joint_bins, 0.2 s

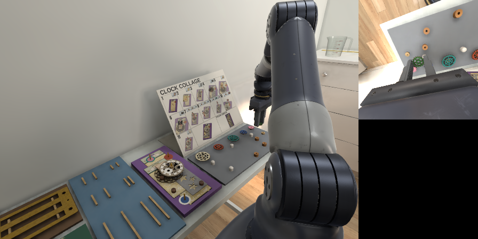R joints 53 56 63 0 61 -53, 402 -451 84, 0 0 -100, -1 100 0, 29. Torso joints 513. Base. Camera -15 310 537, 71 -54 -46, -63 -77 -7

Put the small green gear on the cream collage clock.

115 113 157 128 114 141 0 128 128 128 128
